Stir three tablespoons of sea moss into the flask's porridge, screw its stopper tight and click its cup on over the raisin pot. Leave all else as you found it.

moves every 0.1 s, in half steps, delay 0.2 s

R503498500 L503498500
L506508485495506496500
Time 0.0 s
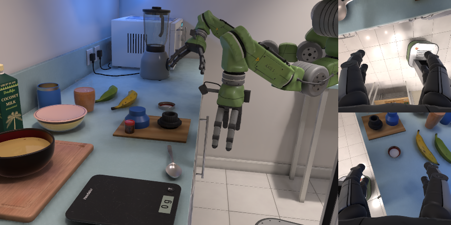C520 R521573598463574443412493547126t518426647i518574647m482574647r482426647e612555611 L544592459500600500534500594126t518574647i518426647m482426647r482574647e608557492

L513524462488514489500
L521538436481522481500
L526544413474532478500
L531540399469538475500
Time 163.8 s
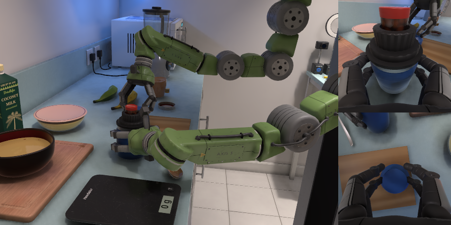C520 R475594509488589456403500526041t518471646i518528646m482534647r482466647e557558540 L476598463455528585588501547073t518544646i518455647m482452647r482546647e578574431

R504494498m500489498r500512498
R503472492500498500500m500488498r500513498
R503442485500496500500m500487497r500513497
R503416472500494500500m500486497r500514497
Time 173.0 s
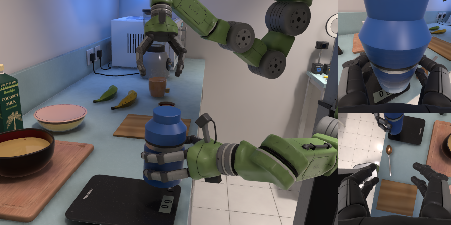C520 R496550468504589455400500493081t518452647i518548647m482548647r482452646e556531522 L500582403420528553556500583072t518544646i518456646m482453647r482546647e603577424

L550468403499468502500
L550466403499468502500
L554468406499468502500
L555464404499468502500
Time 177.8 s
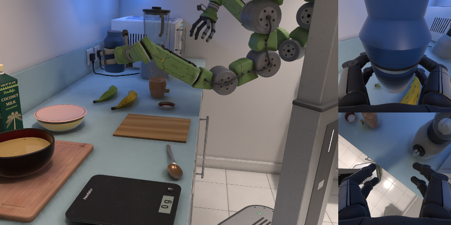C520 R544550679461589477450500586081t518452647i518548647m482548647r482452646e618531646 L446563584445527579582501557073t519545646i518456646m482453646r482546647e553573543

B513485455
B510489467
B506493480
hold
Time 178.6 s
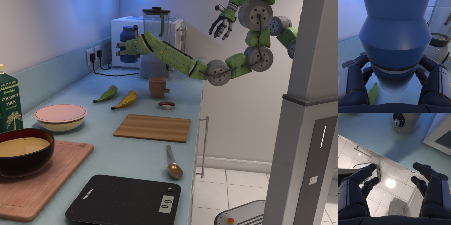C520 R568549704458589484466500594081t518452647i518548647m482548647r482452646e638531661 L455563627460527587591501542073t519545646i518456646m482453646r482546647e552573573

hold
hold
L504494498
hold
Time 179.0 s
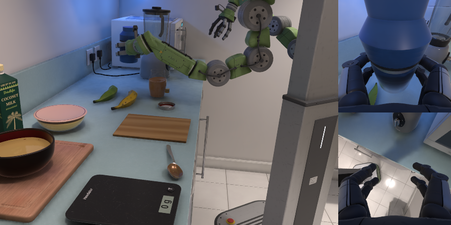C520 R568550704458589484466501594081t518452647i518548647m482548647r482452646e637531661 L455563628460527587591501542073t519545646i518456646m482453646r482546647e552573573

hold
L485504477500496500500
L467512454500490500500
L449520434500484500500
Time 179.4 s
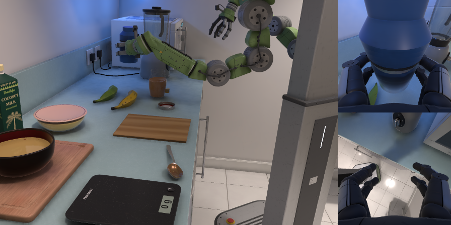C520 R568550704458589484466500594081t518452647i518548647m482548647r482452646e638531661 L454563627459527587591501542073t519545646i518456646m482453646r482547647e552573573

L437524420499478502500
L432526413497474500500
L432524413498472499500
L433524415500472500500
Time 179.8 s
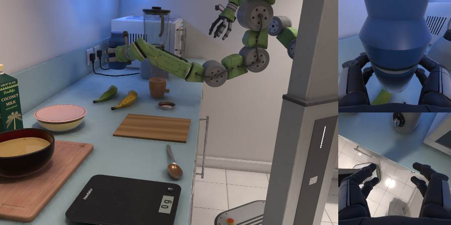C520 R568550704458589484466500594081t518452647i518548647m482548647r482452646e638531661 L441569612448527581584501554073t519545646i518456646m482453646r482546647e548573569

L433524415500470500500
L432524413497468500500
L432524413497466500500
L432524416498464499500
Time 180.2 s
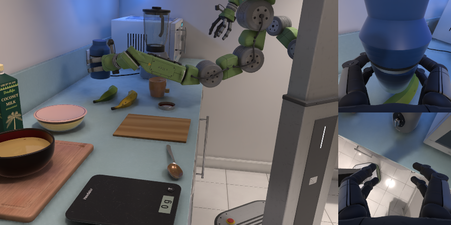C520 R568550704458589484466500594081t518452647i518548647m482548647r482452646e638531661 L425576593433528569571500570073t519545646i518456646m482453646r482546647e542573565

L432524416498464499500
L432524416499464502500
L433526415500462500500
L432528416498460499500
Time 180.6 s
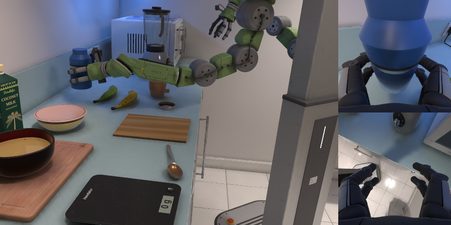C520 R568550704458589484466500594081t518452647i518548647m482548647r482452646e638531661 L406584571416528547549500587073t519545646i518456646m482453646r482546647e534570560

L436526421497460500500
L451524438497466500500
L466520455498474499500
L478518469500480500500
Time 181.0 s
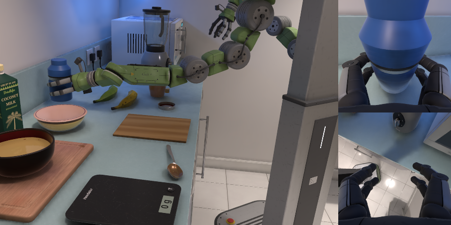C520 R568550704458589484466500594081t518452647i518548647m482548647r482452646e638531661 L392591554407529523524500597073t519545646i518456646m482453646r482546647e525566558

L487516481500484500500
L495516489
L500508497
L504506501
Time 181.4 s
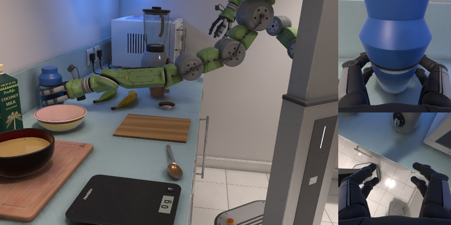C520 R568550704458589484466500594081t518452647i518548647m482548647r482452646e638531661 L387597549405530512513500599073t519545646i518456646m482453646r482546647e521564558

L504502501
hold
hold
hold
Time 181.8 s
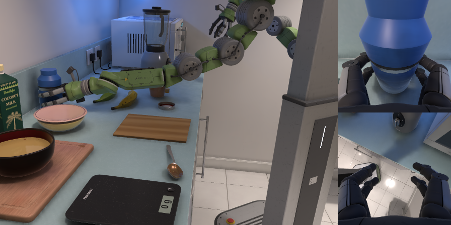C520 R568550704458589484466500594081t518452647i518548647m482548647r482452646e638531661 L387598549405529512513500599073t519545646i518456646m482453646r482547647e521564558

L506504499t499478497i500535492m500537492r500462493
Lt500492500i500513499m500513499r500487500
Lt500501500i500499500m500499500r500500501
Lt500501500m500499500r500501500
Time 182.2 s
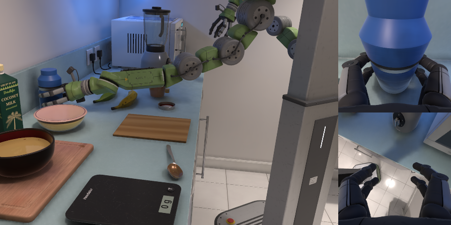C520 R568550704458589484466500594081t518452647i518548647m482548647r482452646e638531661 L387598549405529512513500599073t519545646i518456646m482453646r482547647e521564558

Lt500501500i500499500m500499500r500501500
Lt500502500i500499500m500499500r500502500
L504498501t500506500i500494500m500496500r500505500
Lt500511500i500487500m500489500r500511499
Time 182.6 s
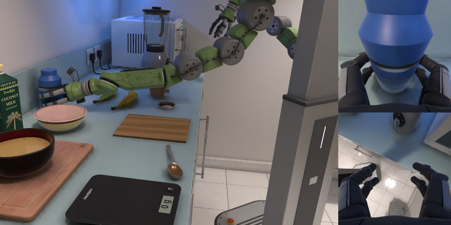C520 R568550704458589484466500594081t518452647i518548647m482548647r482452646e637531661 L387599548405530512513500599079t519548647i518453646m482450646r482549647e521565558

Lt500512500i500487500m500488500r500512499
Lt499507500m500493500r500507499
L503496500i500497500m500498500
hold
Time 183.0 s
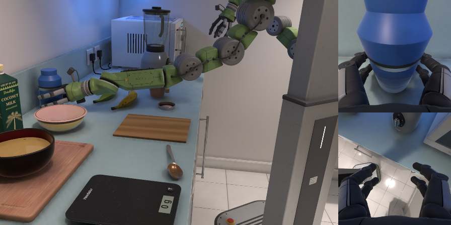C520 R568550704458589484466500594081t518452647i518548647m482548647r482452646e638531661 L387599549405530512513500599103t519560647i518441646m482439646r482560647e521565558

hold
hold
hold
hold
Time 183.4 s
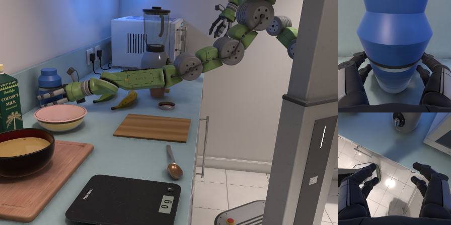C520 R568550704458589484466500594081t518452647i518548647m482548647r482452646e638531661 L387599549405530512513500599105t518561647i518439646m482439646r482561646e521565558

hold
hold
hold
hold
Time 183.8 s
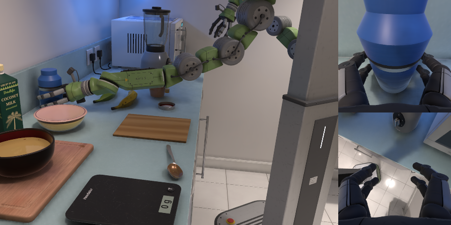C520 R568550704458589484466500594081t518452647i518548647m482548647r482452646e638531661 L387599549405530512513500599105t518561647i518439646m482439646r482561646e521565558

hold
L520486497
L538472495
L555462493
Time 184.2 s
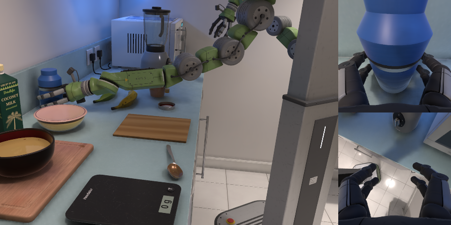C520 R568550704458589484466500594081t518452647i518548647m482548647r482452646e638531661 L388598549405530512513500599106t518561647i518439646m482439646r482561646e521565558

L567454492500502500500
L587458499500516500500
L602466510500530497500
L609472517498540496500
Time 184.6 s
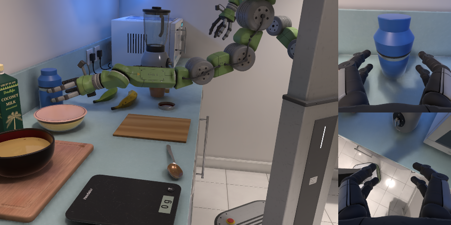C520 R568550704458589484466500594081t518452647i518548647m482548647r482452646e638531661 L403589548406530516517500598106t518561647i518439646m482439646r482561646e536570559

L611476524498548496500
L611480531500552497500
L609482540502554497500
L609486544501556498500
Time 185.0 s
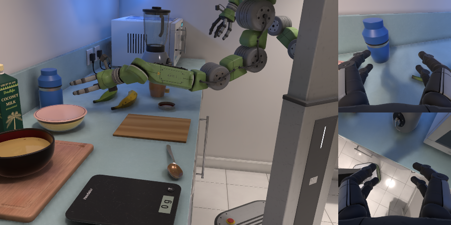C520 R568550704458589484466500594081t518452647i518548647m482548647r482452646e637531661 L424585553415533541543501590106t518561647i518439646m482439646r482561646e547573558

L608488546503556500500
L608488546504556501500
L606488548504556501500
L605490549506552502500
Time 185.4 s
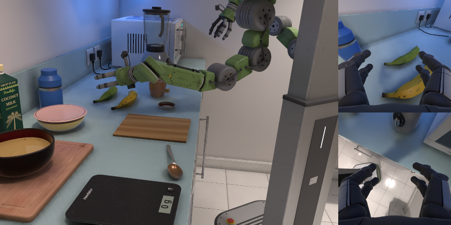C520 R568550704458589484466500594081t518452647i518548647m482548647r482452646e637531661 L448582564438534570575499567106t518561647i518439646m482439646r482561646e554573557

L605490549506550505500
L607490550508546503500
L604490548508542503500
L588490539506534502500
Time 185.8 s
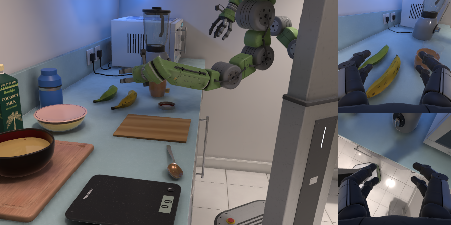C520 R568550704458589484466500594081t518452647i518548647m482548647r482452646e637531661 L472580576466530589593500536106t518561647i518439646m482439646r482561646e558572558

L568492529504524501500
L548494520504516501500
L531496512503510502500
L516498505
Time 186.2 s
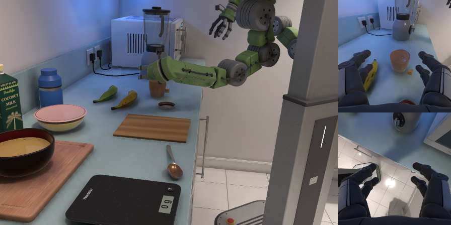C520 R568550704458589484466500594081t518452647i518548647m482548647r482452646e637531661 L489579584485527595599500516106t518561647i518439646m482439646r482561646e565570562

hold
hold
hold
hold
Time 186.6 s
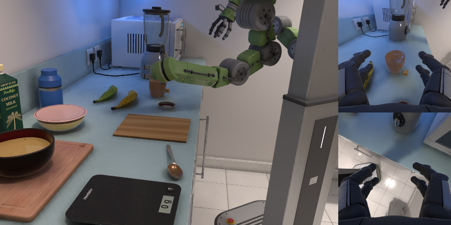C520 R568550704458589484466500594081t518452647i518548647m482548647r482452646e637531661 L492578585487526596599501513106t518561647i518439646m482439646r482561646e567569563

L503498500
hold
L503500500
hold
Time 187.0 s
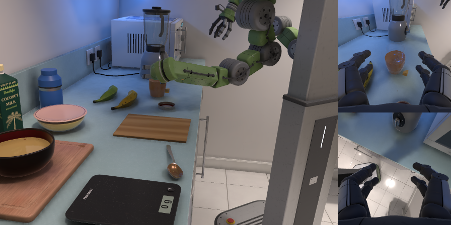C520 R568550704458589484466500594081t518452647i518548647m482548647r482452646e637531661 L492578585487526596599501513106t518561647i518439646m482439646r482561646e566569563

L503498500
hold
L502500501t500496500i500504500m500503500r500496500
L501512508500502500500i500505501m500504501r500495501
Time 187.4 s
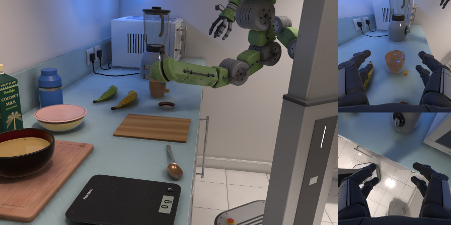C520 R568550704458589484466500594081t518452647i518548647m482548647r482452646e637531661 L492578585487526596599501513106t518561647i518439646m482439646r482561646e566569563

L501524518500504500500t500490501i500514502m500514502r500486502
L499536529500506500500t500501500i500502500m500502500r500498500
L497544535500506500500t500496500i500510500m500509500r500490500
L497546538501504498500t500503499i500495499m500496499r500505499
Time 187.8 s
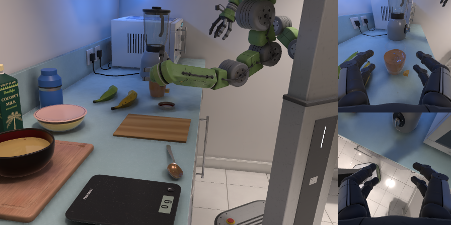C520 R568550704458589484466500594081t518452647i518548647m482548647r482452646e637531661 L492583588490526596599500511090t518553647i518448648m482447648r482552648e566571564

L499542539500504500500
L500528534
L500516530
L502510524500500500500
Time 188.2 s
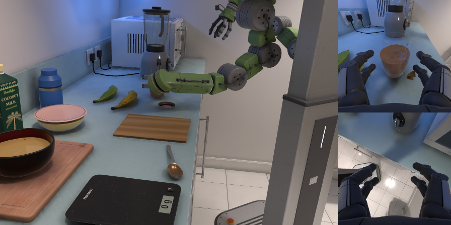C520 R568550704458589484466500594081t518452647i518548647m482548647r482452646e637531661 L490592597494526596600500507095t518556646i518445647m482445647r482555647e566575565

L503506520
L503504512
L503500507
hold
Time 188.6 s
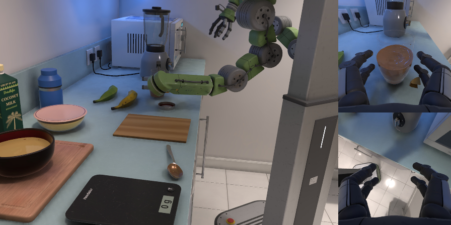C520 R568550704458589484466500594081t518452647i518548647m482548647r482452646e637531661 L490595602494526596600500506097t518557646i518444647m482444647r482556647e567577567

hold
L501498498
hold
L503498500t500494500i500503500m500502500r500497500
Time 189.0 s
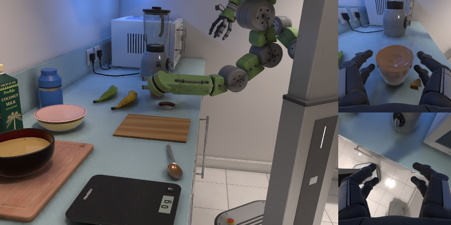C520 R568550704458589484466500594081t518452647i518548647m482548647r482452646e637531661 L490595603494526596600500507097t518557646i518444647m482444647r482556647e567577567

Lt500488500i500508500m500508500r500492500
Lt500487500i500512500m500511500r500488500
Li500512500m500511500r500488500
Lt500506500i500501500m500501500r500499500
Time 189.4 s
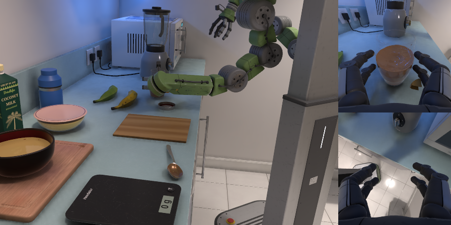C520 R568550704458589484466500594081t518452647i518548647m482548647r482452646e637531661 L490595603494526596600500507084t518548646i518449647m482449647r482551647e567577567

Lt500495500i500516499m500514499r500487499
Lt500482499i500533495m500532495r500469495
Lt500471496i500544489m500543489r500457489
Lt500473496m500541490
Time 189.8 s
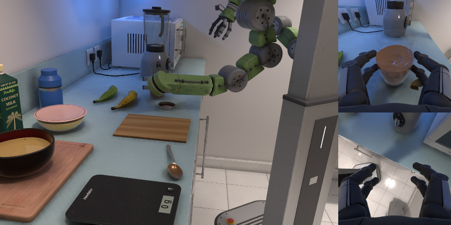C520 R568550704458589484466500594081t518452647i518548647m482548647r482452646e637531661 L490595603494526596600500507078t518548647i518454646m482455647r482546646e567577567

Li500542490m500540490
hold
hold
hold
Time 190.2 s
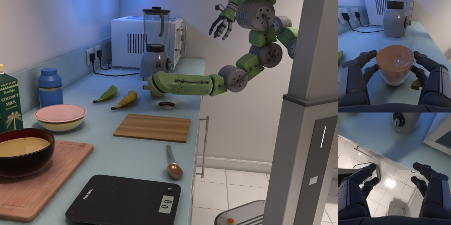C520 R568550704458589484466500594081t518452647i518548647m482548647r482452646e637531661 L490595603494526596600500507076t518547647i518455646m482456647r482545646e567577567

hold
hold
hold
hold
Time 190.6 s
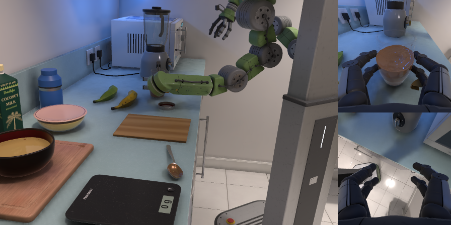C520 R568550704458589484466500594081t518452647i518548647m482548647r482452646e637531661 L490595603494526596600500507076t518547647i518455646m482456647r482545646e567577567

L496472492500492500500
L483446483500484500500
L465428467499474502500
L451424452500466500500
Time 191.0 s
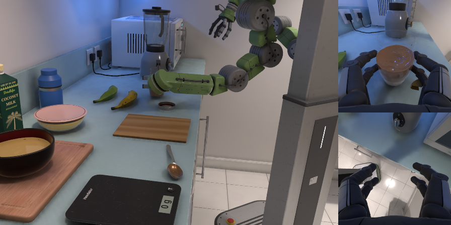C520 R568550704458589484466500594081t518452647i518548647m482548647r482452646e637531661 L489592602490526596599499511076t518547647i518455646m482456647r482545646e568577567

L439434441502460501500
L430450437502458501500
L427464434500456500500
L425474433499456502500
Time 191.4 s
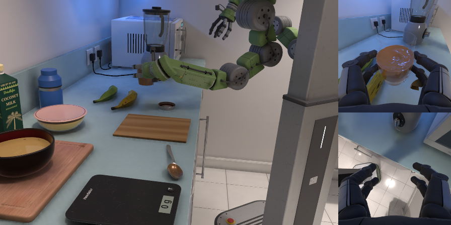C520 R568549704458589484466500594081t518452647i518548647m482548647r482452646e637531661 L476578591465526590593499536076t518547647i518455646m482456647r482545646e567575566

L422482434500456503500
L421490432500454503500
L422498431499454502500
L423506432500454500500
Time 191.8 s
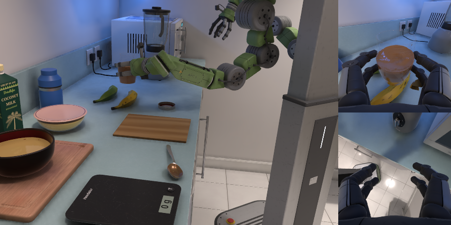C520 R568550704458589484466500594081t518452647i518548647m482548647r482452646e637531661 L455574574435526571574499567076t518547647i518455646m482456647r482545646e563574563

L422514434500454500500
L424524435499454502500
L427536437499456502500
L434544445500458500500
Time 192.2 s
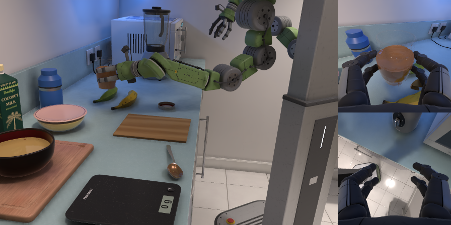C520 R568550704458589484466500594081t518452647i518548647m482548647r482452646e637531661 L437578558415526546548499588076t518547647i518455646m482456647r482545646e559575561

L452544460500464500500
L472542474499474502500
L485538484499482502500
L491532491499488502500
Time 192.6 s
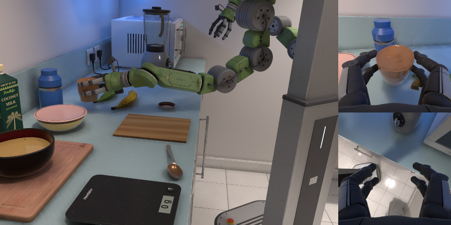C520 R568550704458589484466500594081t518452647i518548647m482548647r482452646e637531661 L424588548406526523524499597076t518547647i518455646m482456647r482545646e555577562

L498524496
L501516498
L503508500
L504504501
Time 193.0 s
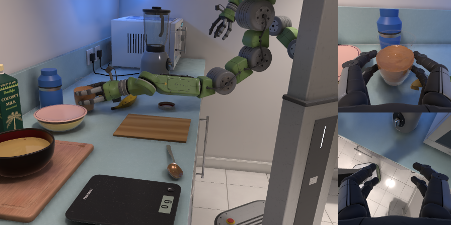C520 R568550704458589484466500594081t518452647i518548647m482548647r482452646e638531661 L423594547405526518519500598076t518547647i518455646m482456647r482545646e555579562

hold
hold
hold
hold
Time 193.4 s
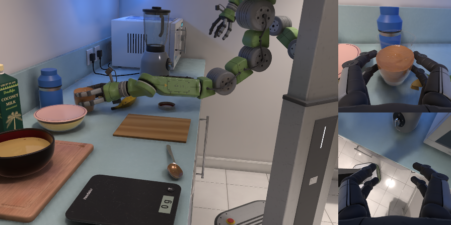C520 R568550704458589484466500594081t518452647i518548647m482548647r482452646e637531661 L423595547405525518519500598076t518547647i518455646m482456647r482545646e555579562

hold
hold
hold
hold
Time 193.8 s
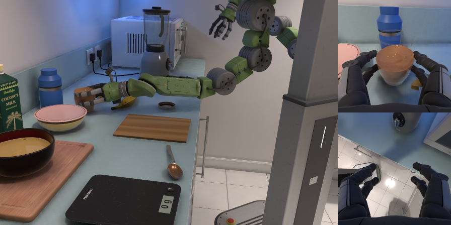C520 R568550704458589484466500594081t518452647i518548647m482548647r482452646e637531661 L423595547405526518519500598076t518547647i518455646m482456647r482545646e555579562

hold
hold
L503502500t500484498i500526496m500525496r500473496
Lt500497500i500505500m500504500r500495500
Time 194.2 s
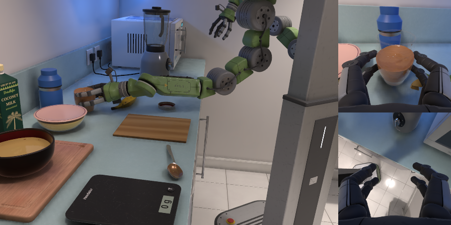C520 R568550704458589484466500594081t518452647i518548647m482548647r482452646e637531661 L423595547405526518519500598076t518547647i518455646m482456647r482545646e555579562

Lt500501500i500499500m500499500r500501500
Lt500501500i500499500m500499500r500501500
Lt500502500i500499500m500499500r500502500
Lt500503500i500499500m500499500r500502500
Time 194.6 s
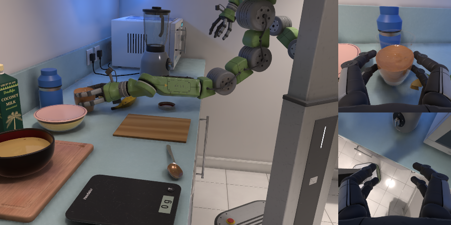C520 R568550704458589484466500594081t518452647i518548647m482548647r482452646e637531661 L423595547405526518519500598080t518548646i518452646m482454647r482547646e555579562

Lt500507500i500493500m500492500r500507500
Lt500510500i500489500m500488500r500511500
Lt500507500
Li500495500
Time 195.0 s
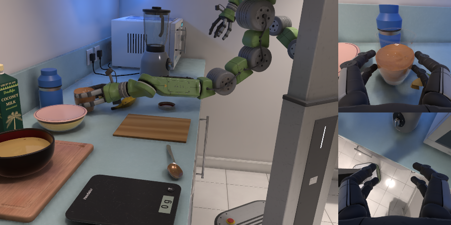C520 R568550704458589484466500594081t518452647i518548647m482548647r482452646e637531661 L423596547405526518519500598090t518554647i518448647m482449647r482551647e555579562

hold
hold
hold
hold
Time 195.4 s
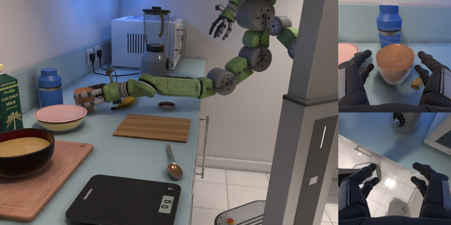C520 R568550704458589484466500594081t518452647i518548647m482548647r482452646e637531661 L423596547405526518519500598102t518559647i518441647m482441647r482558646e555579562

hold
hold
L517488497
L532480493
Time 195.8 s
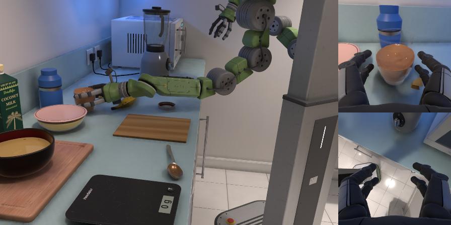C520 R568550704458589484466500594081t518452647i518548647m482548647r482452646e637531661 L423596547405526518519500598102t518559647i518441647m482441647r482558646e555579562

L547472490
L555464488500500500500
L555450488
L550436489
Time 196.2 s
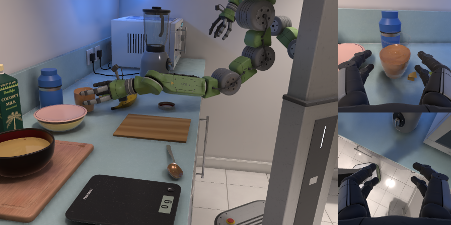C520 R568550704458589484466500594081t518452647i518548647m482548647r482452646e637531661 L432590545405526518518500598102t518559647i518441647m482441647r482558646e562579564

L546428491
L541424491
L533434492
L526448494
